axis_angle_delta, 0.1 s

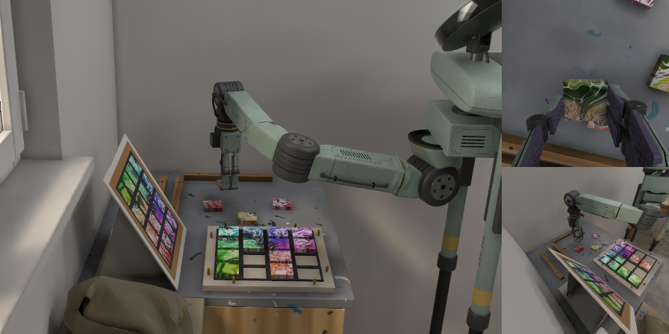R 731 -233 73, 0 1 -100, -29 96 1, 49. Base. Camera 707 1609 847, -2 -93 -37, -100 1 3

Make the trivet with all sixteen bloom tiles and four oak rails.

position: -0.8 4.1 0.2; rotation: 0.01 0.03 1.00 17.9; gripper: 4.0
base: 0.0 0.0 0.0
